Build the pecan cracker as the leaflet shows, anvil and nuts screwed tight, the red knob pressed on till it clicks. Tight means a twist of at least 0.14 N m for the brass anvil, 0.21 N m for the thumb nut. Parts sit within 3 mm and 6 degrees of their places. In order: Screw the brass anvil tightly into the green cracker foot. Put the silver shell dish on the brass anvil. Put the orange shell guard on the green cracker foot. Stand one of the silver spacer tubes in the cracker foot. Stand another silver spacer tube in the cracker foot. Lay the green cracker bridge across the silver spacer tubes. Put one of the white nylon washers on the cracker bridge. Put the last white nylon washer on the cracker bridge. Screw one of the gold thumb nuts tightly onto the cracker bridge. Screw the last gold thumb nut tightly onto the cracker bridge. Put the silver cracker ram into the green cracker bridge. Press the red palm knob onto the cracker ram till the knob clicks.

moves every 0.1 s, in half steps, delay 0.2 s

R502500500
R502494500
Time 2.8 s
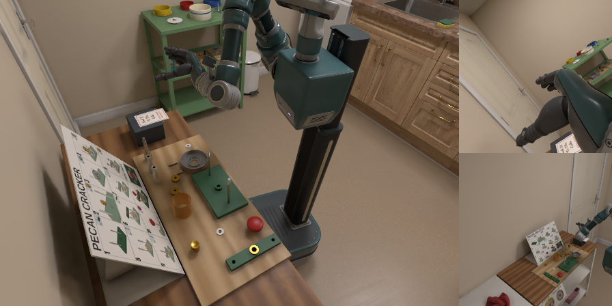C545 R454599440402510517513472595096t515488623i521606624m504606625r487607622l472604602e513547463

R502482500e498484500
R504464499e498466498
R504452499e500454500
R504446499e502454502
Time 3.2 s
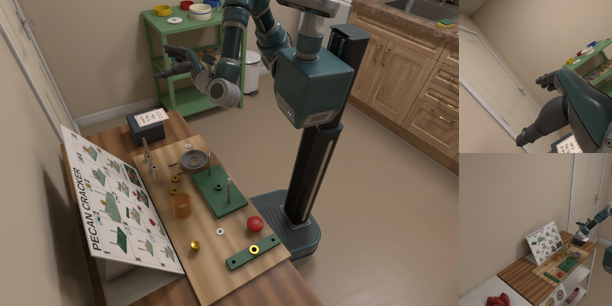C545 R454596440402510517513472595096t515488623i521606624m504606625r487607622l472604602e513546463

R502448500e502454502
R502452500e500456500
R502456498e498458498
R502456498e498458498
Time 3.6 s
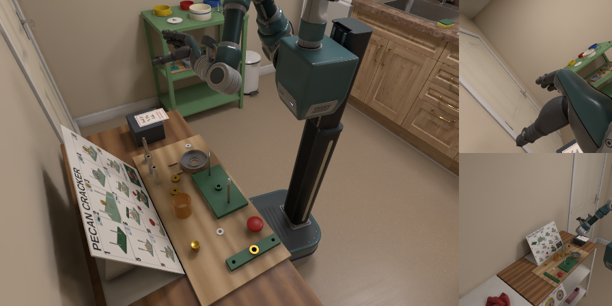C545 R454585440402510517513472595096t515488623i521606624m504606625r487607622l472604602e514536464

R502462498e497460495
R504472501e493466493
hold
hold
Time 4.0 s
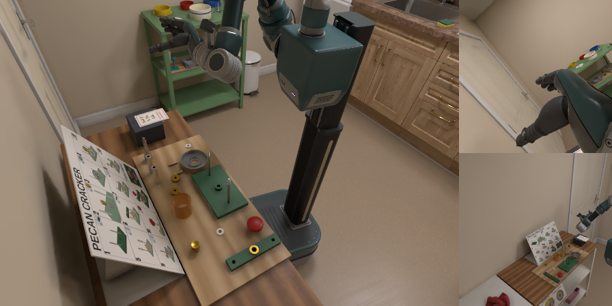C545 R454577440402510517513472595096t515488623i521606624m504606625r487607622l472604602e514527464

hold
hold
hold
B499501501
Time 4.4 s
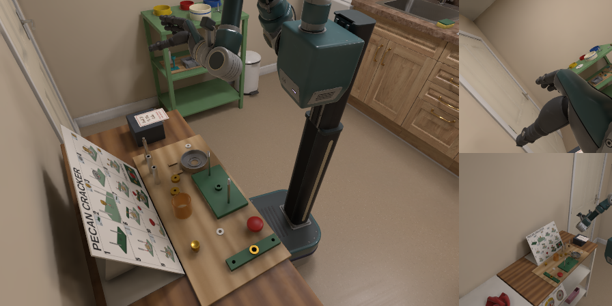C545 R454576440402510517513472595096t515488623i521606624m504606625r487607622l472604602e513525463

B494508505
B485519512
B475532519
B467540525
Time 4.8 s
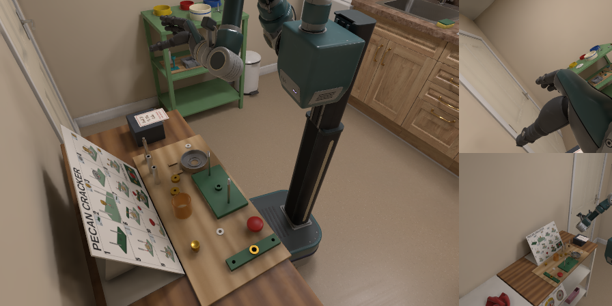C545 R456577439402510516513472595096t515488623i521606624m504606625r487607622l472604602e514525462

B463545528
B464543527
B470537523
R493502505 B478526517
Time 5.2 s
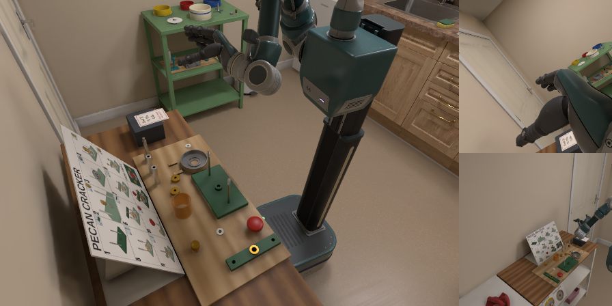C545 R478576418401509509506472596096t515488623i521606624m504606625r487607622l472604602e531525447

B489514509
hold
hold
hold
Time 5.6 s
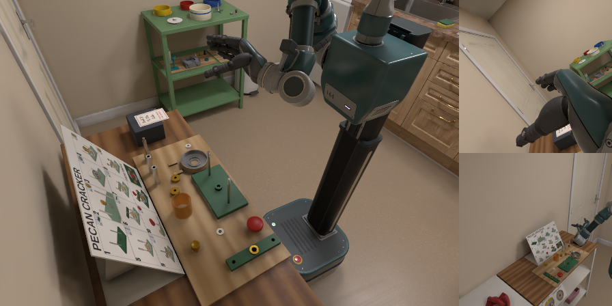C545 R491576407401509505502472596096t515488623i521606624m504606625r487607622l472604602e545525437

hold
hold
hold
hold
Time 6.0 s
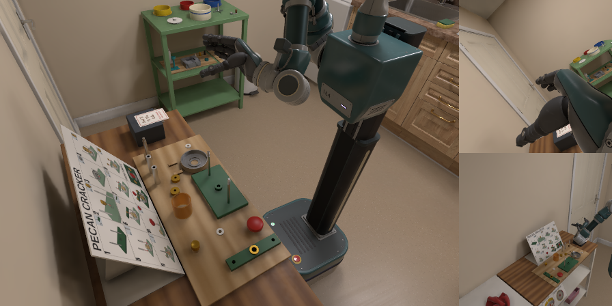C545 R489576408401510505502472596096t515488623i521606624m504606625r487607622l472604602e544525438

hold
hold
hold
hold
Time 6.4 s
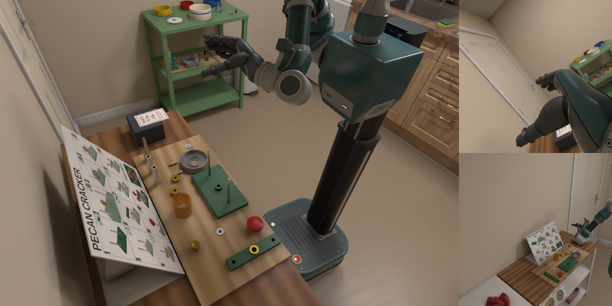C545 R489576408401510505502472596096t515488623i521606624m504606625r487607622l472604602e545525438

Rr500498500
Ri501500500m501500500r500475500l501490505
Ri502500500m502500500r501445484l504460505
Ri502500500r502441459l507438483
Rr502462446l506448457
Rr501487462l503476456
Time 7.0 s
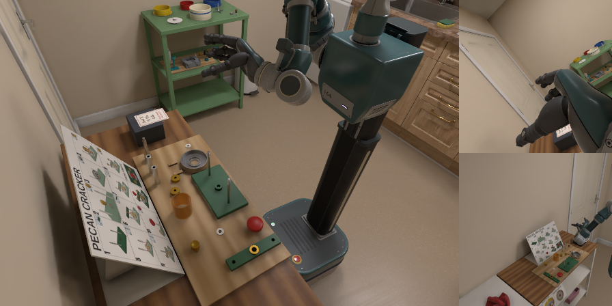C545 R489576408401510505502472596096t515488623i522605624m505606625r488564615l474577610e545525437

Rr501499484l500497473
Rr501500496l500500493
R501502496500498498500t500503501i501494501m500497500l501501496
R497514483503488492500t500509501i501488501m500491500r500500499e481506505
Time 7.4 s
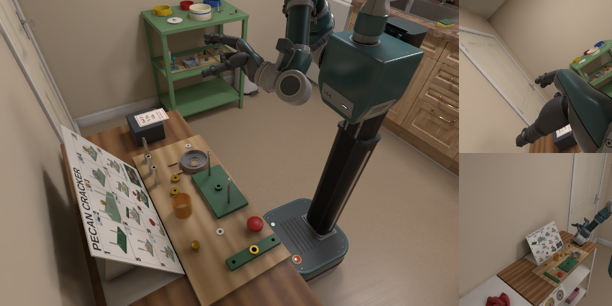C545 R489576408401510505502472596096t515488623i523606624m506606625r490540567l478539562e545525437

R492526468507478485500t500511501i500486501m500488500l500501498e462512509
R489534459510472479500t500512500i500488500m500488500e444520516
R487536457510470479500t500511500i500489500m500488500e435526521
R486538455508470479500t500513500i500489500m500488500e431534524
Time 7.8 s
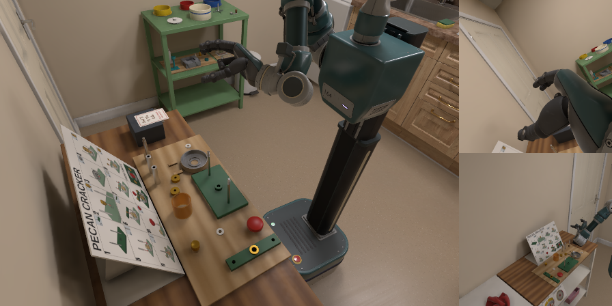C545 R488580403402517495490469595082t515498624i524592626m506596625r490540566l479539560e541526438

R486536455508470479500t500514500i500488500m500488500e435534525
R486536455508468479500t500512500i500495500m501488500e452526520
R488536455510468479500t500504500i500495500m501495500
R488536455510468479500t500502500m500495500
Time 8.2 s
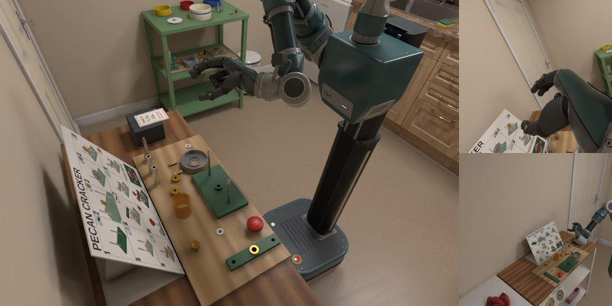C545 R485589393409533476465467588052t515513624i524578626m506581625r490540566l478539560e527532443

R488534453510468479500t500499500i500499500m500499500
R486536455508470479500t500508499i500496499m500495499r500500499l501500499
R484536454508470479500t500502500i500499500m500499500r499500500l501500500e459528523
R484536454510468479500t500505499i500497499m500497499r500500499e442546530
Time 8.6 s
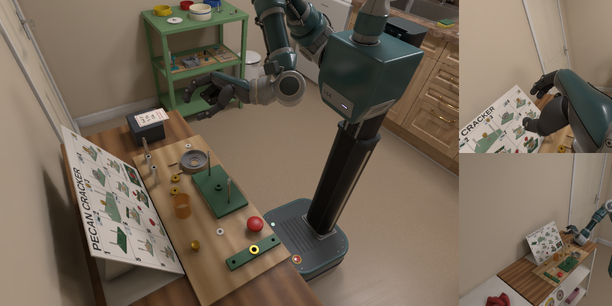C545 R482597382423549460441469575044t515516624i524575626m506575625r490540566l478539560e522535446

R484536454512468480500t500498500i500501500m500501500r500500501e435560533
R486538457511470482500e437564531
R487540457513470482500e453554522
R489540457515468484500
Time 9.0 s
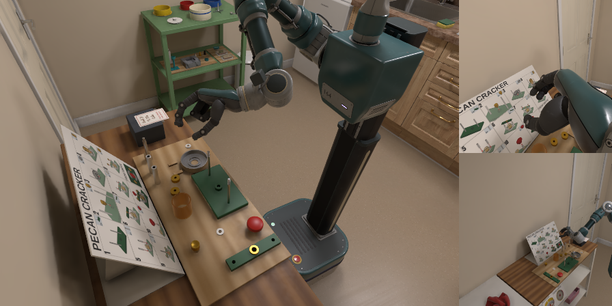C545 R479606372441563449422474557038t515520624i524573625m506573625r490540566l479539559e512543451

R493538458517468487500
R497538461518468489500
R499538463520468491500e479534502
R498540465520468491500e475544502
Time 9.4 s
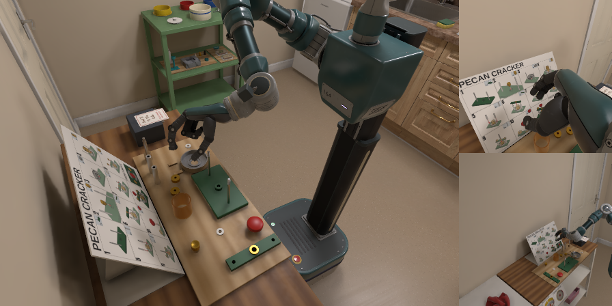C545 R477615363461574446409478536041t515519624i524574625m506574625r490540566l479539560e505552454

R498540465521470494500e483536495
R502540466521470496500
R506540467523470496500
R505540470523470498500
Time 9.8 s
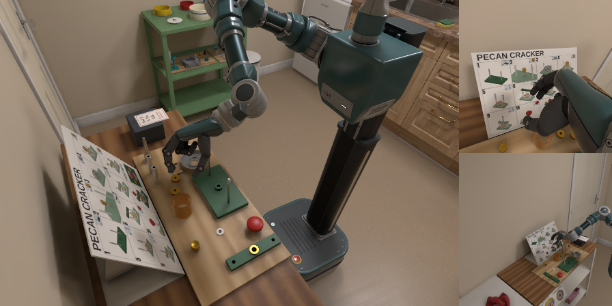C545 R477624356477584451403480511041t515519624i524574625m506574625r490540566l479539560e501558454

R505538470523470498500e491530484
R507538471523470498500e488538486
R507540471522470500500e494534479
R507540471524470500500e501524474
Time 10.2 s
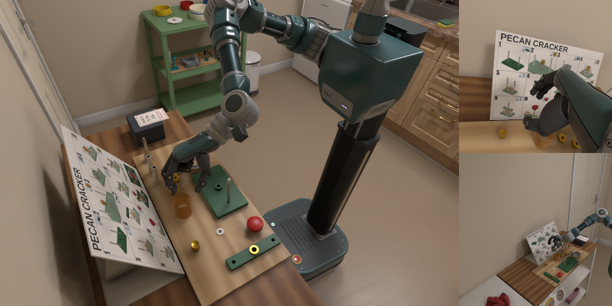C545 R478633350489592462402483487041t515519624i524574625m506574625r490540566l479539560e500562450

R507538471524470500500
R509538471522470500500
R507538471522470500500
R507540471522470500500
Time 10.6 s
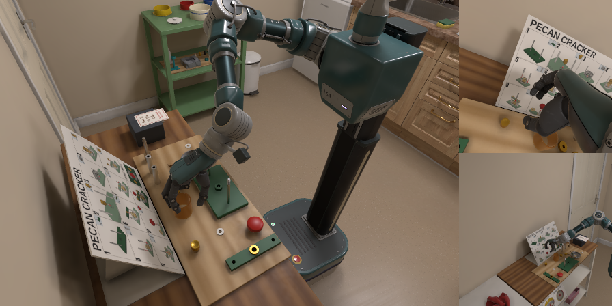C545 R479641345496597477408487463041t515519624i524574625m506574625r490540566l479539560e500568445

R510542469522470500500
R509550473522472500500
R508556477520476502500
R506558487512484500500
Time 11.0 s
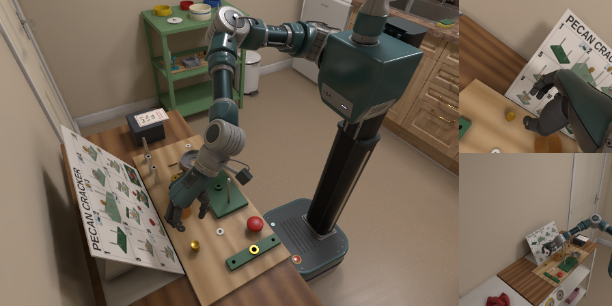C545 R481650339500600493418496442041t515519624i524574625m506574625r490540566l479539560e502573437

R503552494
R500530500e496530497
hold
hold
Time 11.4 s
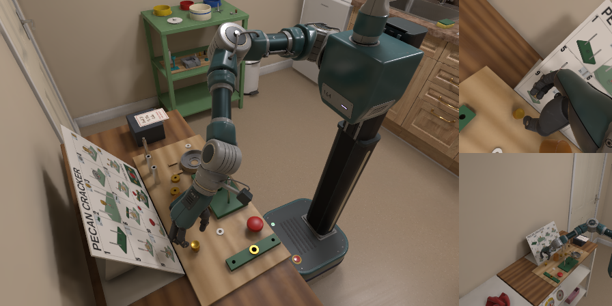C545 R481662337500600501424501435041t515519624i524574625m506574625r490540566l479539560e503581431

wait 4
R504498501
hold
hold
R502502502
R503520505
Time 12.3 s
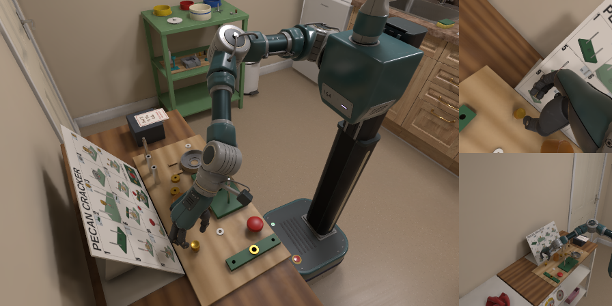C545 R482662337500600500424500435041t515519624i524574625m506574625r490540566l479539560e502583432

R505540507e494536501
R504552509500500502500e491550504
R503552509e494548501
R503546505
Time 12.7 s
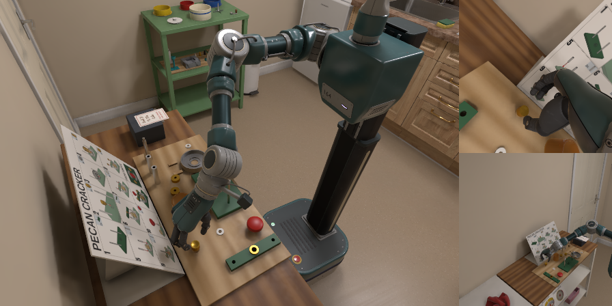C545 R482667338500600500424500435041t515519624i524574625m506574625r490540566l479539560e502585432

R504538503
R504524501
hold
hold
